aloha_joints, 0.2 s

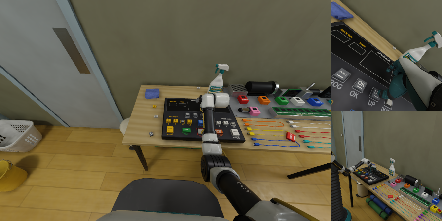R joints 32 0 83 0 -73 -1, 615 -229 80, 7 0 -100, 100 1 7, 40, tips 15 9 125, 15 85 126, 6 43 74, -10 40 66, -21 39 60. Torso joints 399. Base. Camera 74 2 649, 67 4 -75, 5 -100 0
[0.553, -0.001, 1.446, 0.001, -1.276, -0.010, 0.42, 0.015, 0.009, 0.125, 0.015, 0.085, 0.126, 0.006, 0.043, 0.074, -0.010, 0.040, 0.066, -0.021, 0.039, 0.060, 0.399, 0.000, 0.000, 0.000]

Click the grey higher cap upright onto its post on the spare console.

[0.531, 0.047, 1.524, 0.092, -1.314, -0.075, 0.40, 0.015, 0.010, 0.125, 0.015, 0.085, 0.126, 0.006, 0.043, 0.074, -0.010, 0.040, 0.066, -0.021, 0.039, 0.059, 0.399, 0.000, 0.000, 0.000]
